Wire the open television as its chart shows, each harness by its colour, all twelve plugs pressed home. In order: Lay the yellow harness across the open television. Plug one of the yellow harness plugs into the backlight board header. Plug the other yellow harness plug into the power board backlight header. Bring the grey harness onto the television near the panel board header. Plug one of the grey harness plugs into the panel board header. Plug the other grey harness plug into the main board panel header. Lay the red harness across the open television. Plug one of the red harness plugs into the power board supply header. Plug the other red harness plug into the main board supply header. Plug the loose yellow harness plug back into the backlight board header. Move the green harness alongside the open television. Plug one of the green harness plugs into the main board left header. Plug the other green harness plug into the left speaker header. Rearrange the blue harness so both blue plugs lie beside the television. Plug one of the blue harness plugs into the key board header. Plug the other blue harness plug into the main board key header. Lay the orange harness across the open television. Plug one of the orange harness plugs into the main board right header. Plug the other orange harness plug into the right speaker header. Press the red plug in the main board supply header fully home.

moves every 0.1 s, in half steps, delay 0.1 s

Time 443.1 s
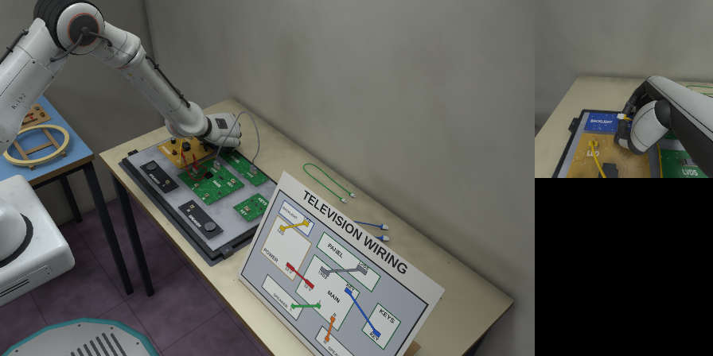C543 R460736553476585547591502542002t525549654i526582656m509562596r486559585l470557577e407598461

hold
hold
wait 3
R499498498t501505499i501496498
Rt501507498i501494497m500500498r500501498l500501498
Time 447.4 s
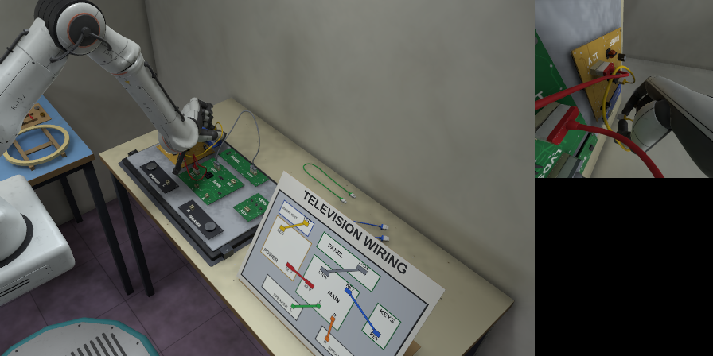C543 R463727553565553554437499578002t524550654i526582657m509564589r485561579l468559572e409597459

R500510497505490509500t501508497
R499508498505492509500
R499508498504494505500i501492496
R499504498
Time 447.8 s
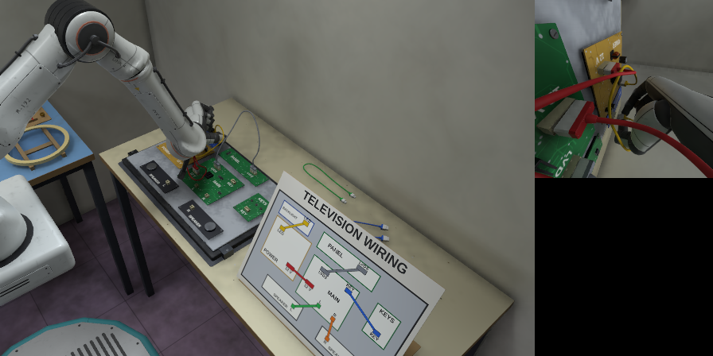C543 R462729553559554559433493574002t524550654i526582657m509564589r485561579l468559572e413601458

R499502498
hold
R500498497
hold
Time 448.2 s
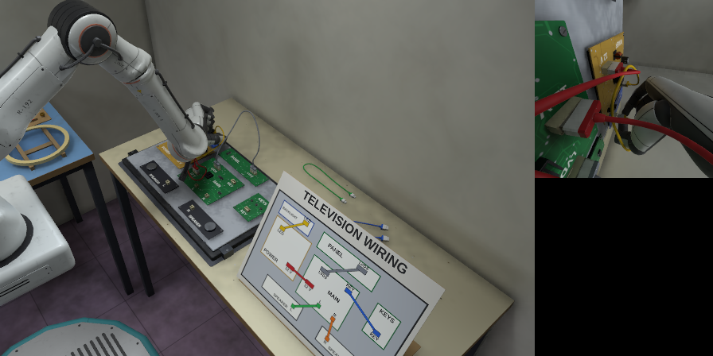C543 R462730553559554560432493573002t524550654i526582657m509564589r485561579l468559572e413602458

R500498497500502500500
R499500498500506500500
R499500498500508500500
R500502497
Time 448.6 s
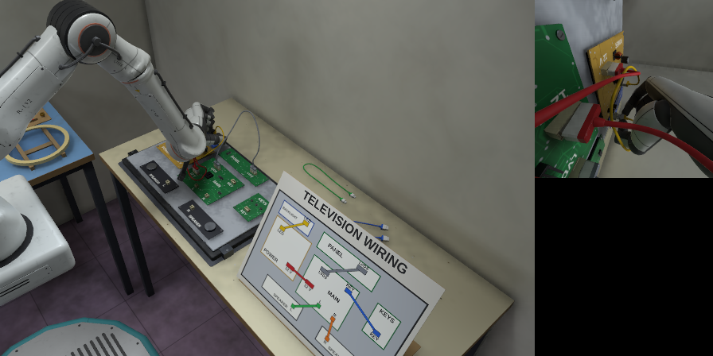C543 R462730553561554557435493576002t524550654i526582657m509564589r485561579l468559572e412601459

R500502497
R500504497
hold
R500502497t501510496i502490495
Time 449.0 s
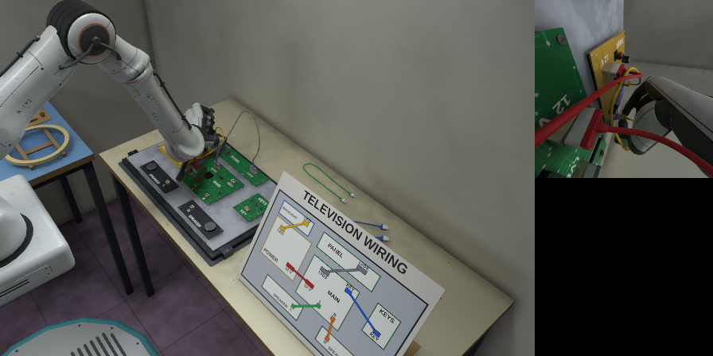C543 R463731553562554557436493576002t524550654i526582657m509564589r485561579l468559572e412602459

Rt501511496i502488494
Rt502513495i503487493
Rt502514494i503485492
Rt503518492i504481490m500500501l501500501
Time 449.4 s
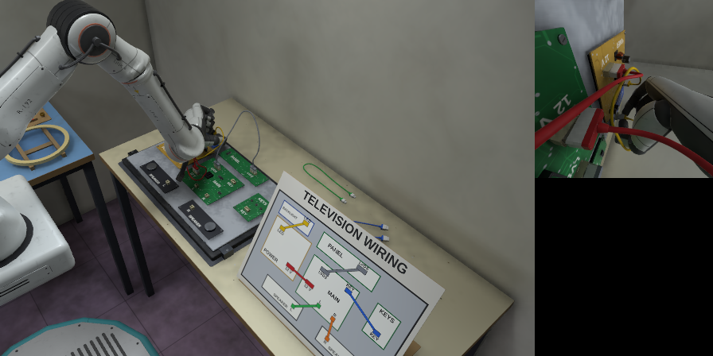C543 R463731553562554557436493576001t524551654i526582657m509564589r485561579l468559572e412602459

R500504497501500502500t504525487i505475484
R500508497503500503500t504526486i503474483
R501510494505500503500i502474483l501500500
R501512494505500503500m500500499
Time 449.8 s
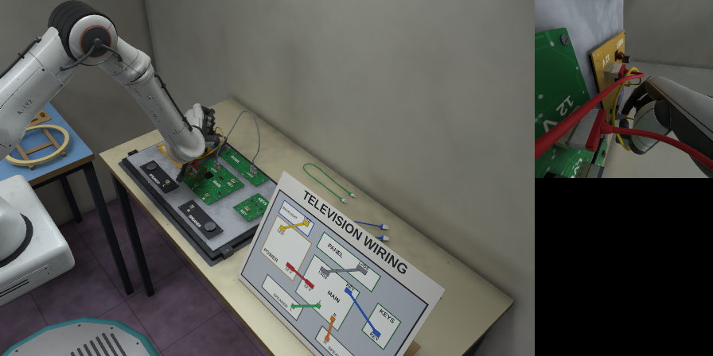C543 R463731553561554558436491576000t522551654i527581656m509564590r485561579l468559572e413603459

R502514496505500503500
R502516496504500505500
R501518494504500505500
R502516493
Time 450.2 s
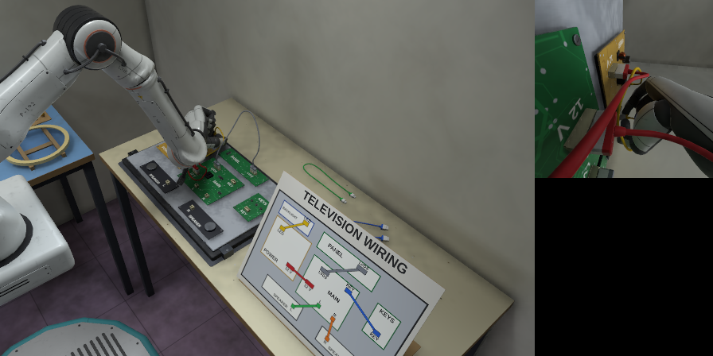C543 R462733553559554560436486575000t520553652i526582657m509564589r485561579l469559572e415605460

R502514493501502502500
R501510494501502502500
hold
hold
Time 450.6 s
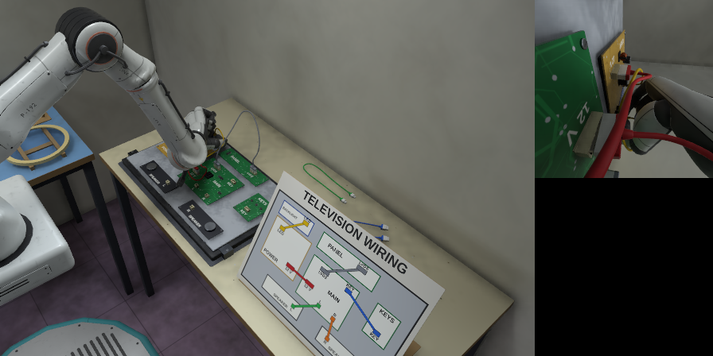C543 R462733553559554560437485576000t520553652i526582657m509564589r485561579l469559572e415606460

R500508497t508521490i505477486m500499502r500500501l500500501
R500504497t506510496i502488493m500498507r501497504l501499502
R499500498496500495500t505496501i500503498m500501510r500499507l501498506
R499498498492500494500t504491503i499508500m500499513r500498508l501498506
R497498497493500495500t504491503i499508500
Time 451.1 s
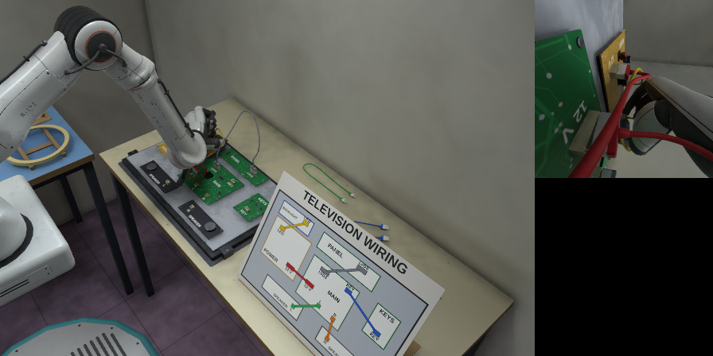C543 R463733553560554558437489576004t523549653i525585656m509563599r486559586l469557578e414604460

R497496497t502492502i499506501r500500503l500500502
Rt501495501i499503500m500500502r500500503l500500502
Rr500500503l501500502
Ri500501500m500500501r500500503l501500502
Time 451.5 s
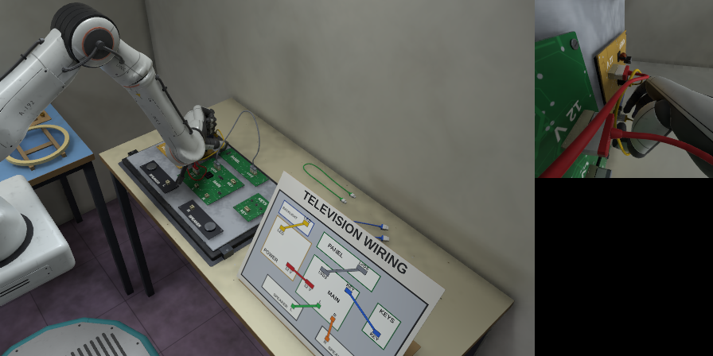C543 R462733552561555558436490577015t525541655i524592656m509562605r486558591l469557581e413604460

Rt500501500r500500502l501500502
Rt500506498i501497499m500500499r500499501l501499502
R496496495t500513495i501490496m500500496r500499498l501499499
R494494492t501519493i503484493m500500495r500500496l500500497
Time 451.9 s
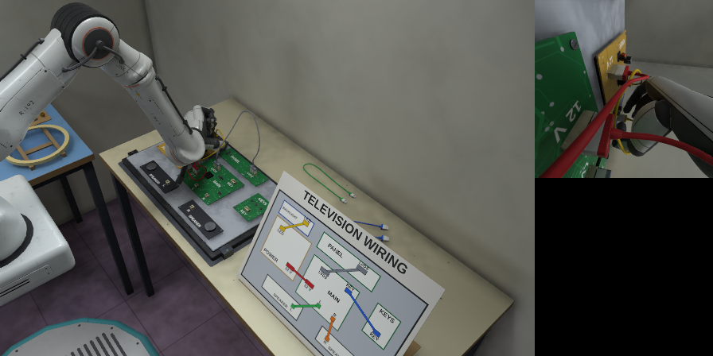C543 R462732552561555558436490577007t525547653i525588655m509562603r486557592l470556583e413604460

R491492492t501517493i503485493m500500495r500500496l501501496
R491492492t501512496i502491497m500500495r500500496l501501497
R500498500t500508497i500494498m500500496r500501496l501501497
R501500502t500505498i500496499m500500496r500501496l500501497
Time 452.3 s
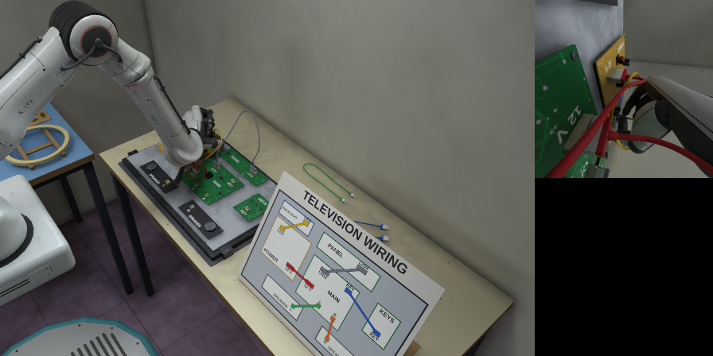C543 R462732551561554558437490577000t525551654i526584654m509562597r486558587l470557578e413603459

Rt500501500i500500501m500500496r500501496l500501497
Rt500499501i500502502m500500496r500501496l500501497
Rm500501499r500501499l501500500
Ri499501501m500500504r500500503l501499503
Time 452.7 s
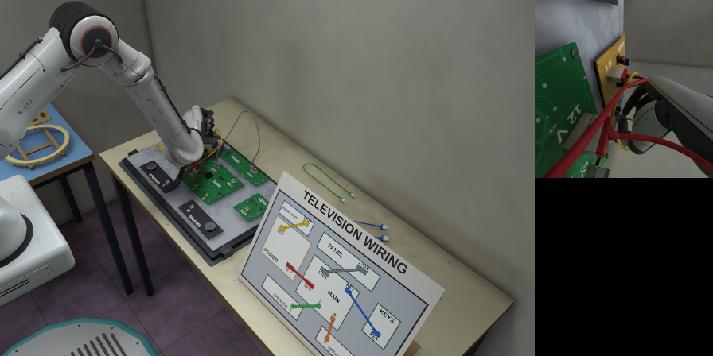C543 R461732552561555558436490576002t524550654i526585656m509562592r486559583l470559575e413603459

Rm500500505r500499503l501498503
Rt500498500i500501500m500500506r500499503l501498503
Rt500494500i500504500m500500503r500500503l501499506
Rt500492501i499505500m500500503r500500503l500499506
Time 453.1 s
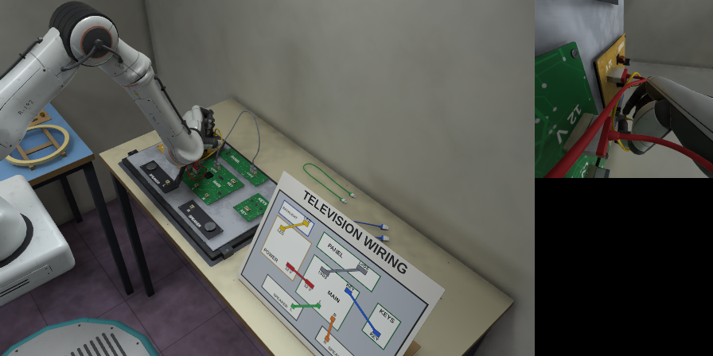C543 R461732552561555558436490576005t525548654i525587656m509562599r486558587l470556579e413603459

Rt500493500i499505500m500500503r500500503l500499505
Rt500496500m500500503r499500503
Rt500498500i500502500m500500503r499500503
Rm500500503r500500503
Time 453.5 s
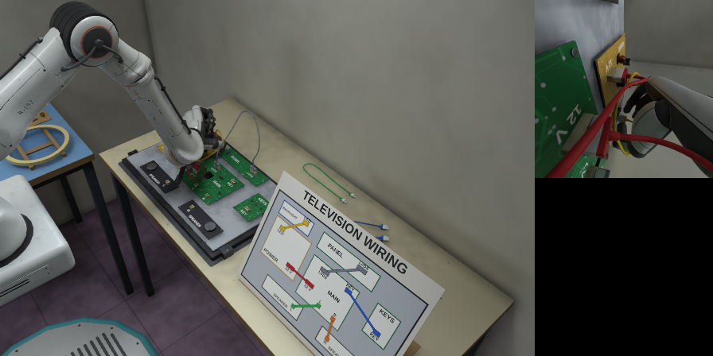C543 R462732552561555558436490576014t524542654i524592657m509562602r486558591l470555584e413603459

Rm500500503
Rr500499502
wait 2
R499496498
hold
Ri500499500
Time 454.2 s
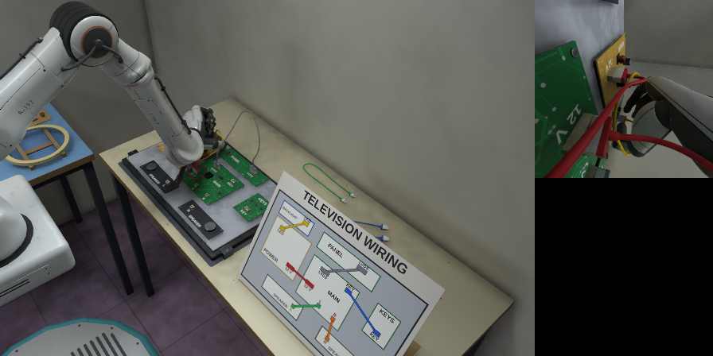C543 R461732552561554558436490576015t524541655i525593657m509562605r486557594l470555585e413603459

hold
Rt500501500
hold
R496496495
R492492494
R491490492
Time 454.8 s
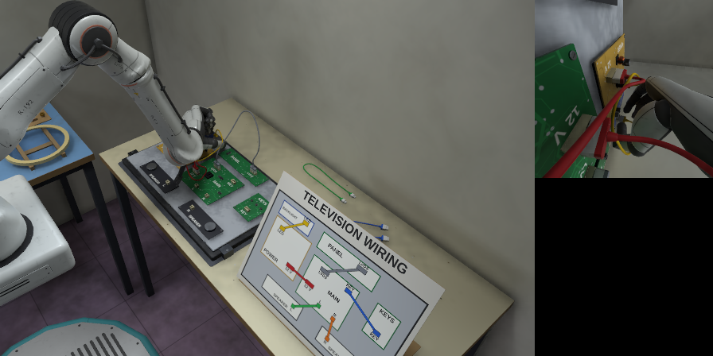C543 R461731551561554558436490576013t525542655i525592657m509562605r486557594l470555585e412602459

R491492492
R494492492
R494490492
R494490492
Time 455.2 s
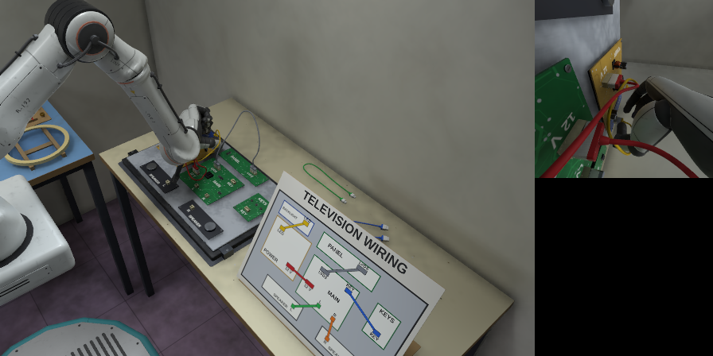C543 R459730550561554558436490576013t525542655i525592657m509562605r486557594l470555585e412600458

R492490494
R493490495t499499500
R495490494
R495490494
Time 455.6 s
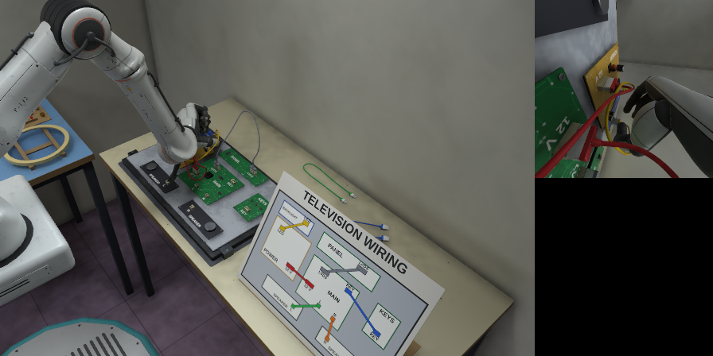C543 R458728549561554558436490576013t524542655i525592657m509562605r486557594l470555585e411599458

R495488494
R495488494
R495488494
R495488494t500499500
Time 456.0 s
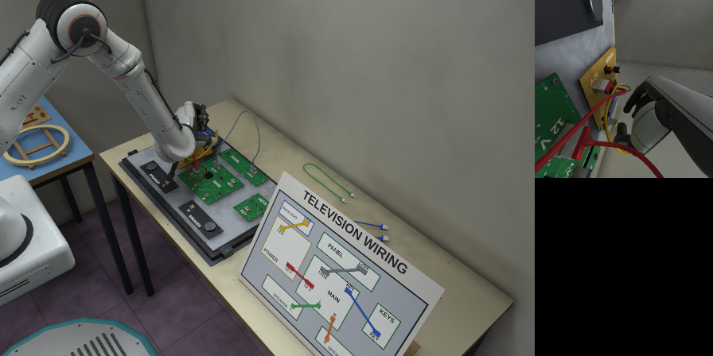C543 R457726548561554558436490576014t524542654i525592657m509562605r486557594l470555585e409596457

R495488494
R495488494
R496488495
R496488495t501500501
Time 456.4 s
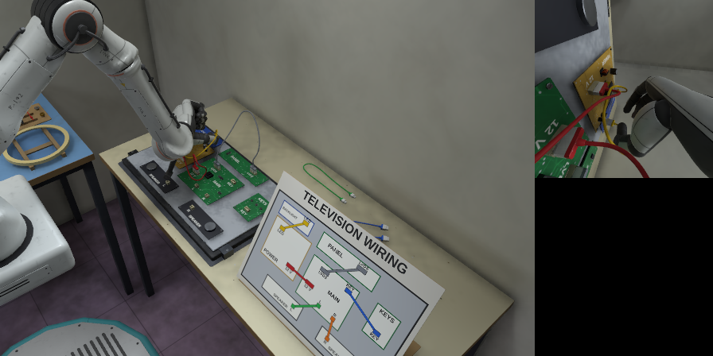C543 R456724548561554558436490576014t524541654i525592657m509562605r486557594l470555585e408594456

R495488494
R496488495
R496486495
R496486495
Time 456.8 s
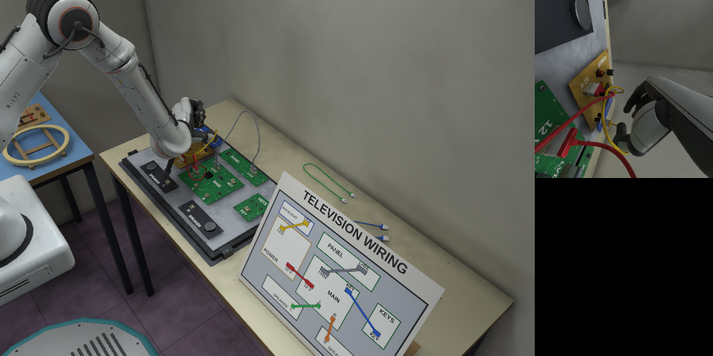C543 R455721547561554558436490576014t525542655i525592657m509562605r486557594l470555585e407592455

R497488497
R497490497t500500499
Rt499500499
hold
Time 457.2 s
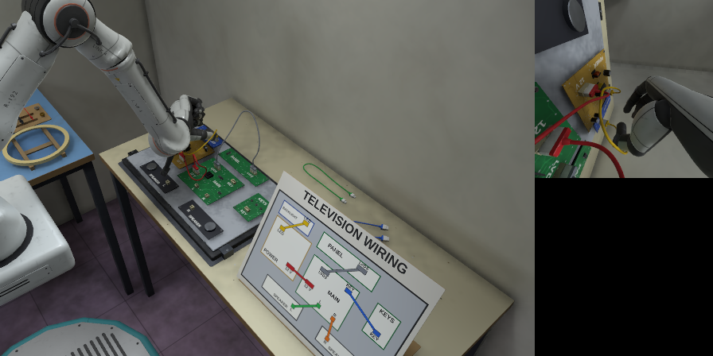C543 R455720547561555558436490576013t525542654i525592657m509562605r486557594l470555585e406591454

Rt499499500
hold
R499494498
R496492498
R493490498
R493488498
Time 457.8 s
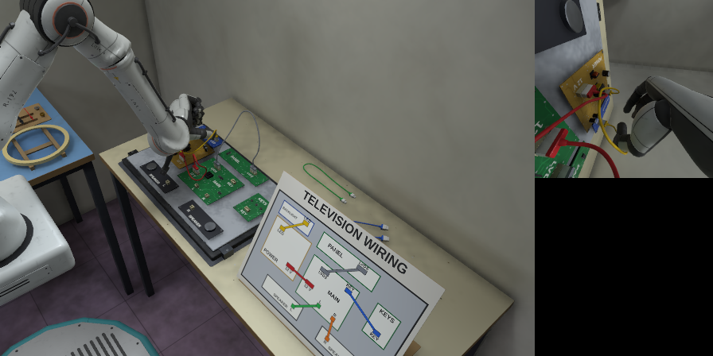C543 R454719547561555558436490576013t524542654i525592657m509562605r486557594l470555585e406590454

R494486499
R494488499t499499501
R494488499
R494488499
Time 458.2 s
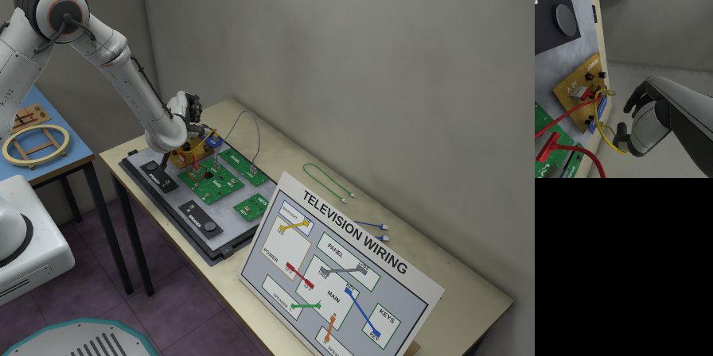C543 R453716547561554558436490576014t524542655i525592657m509562605r486557594l470555585e404588453

R493488498t500499500
R495488497
R496488498
R494488499
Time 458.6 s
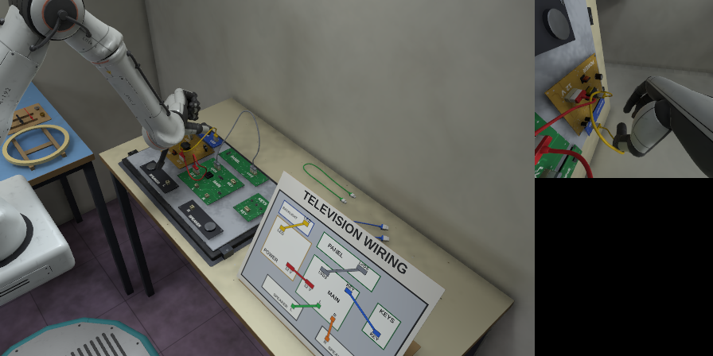C543 R451714547561554558436490576014t524541655i525592657m509562605r486557594l470555585e403586453

R493488501
R494488499
R496488498t500501500
R494488499
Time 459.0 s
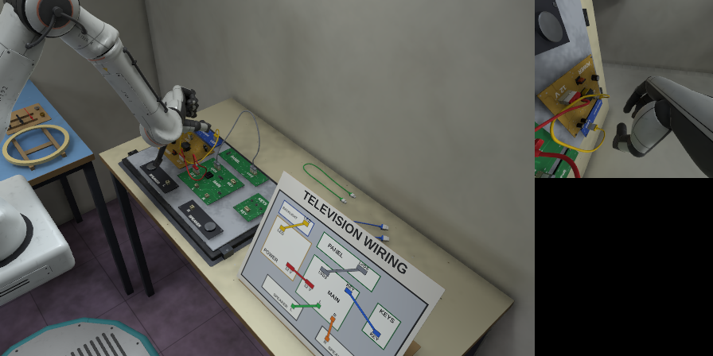C543 R450712548561554558436490577014t524541655i525592657m509562605r486557594l470555585e401585452

R494488499
R494488499
R496488498
R496488498
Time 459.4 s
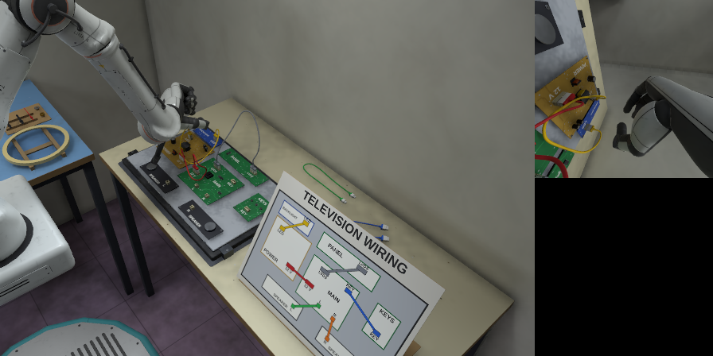C543 R449710548561554558436490576014t524542655i525592657m509562605r486557594l470555585e400583451

R496490498
hold
hold
R502496506501510504500t500501500i500499500
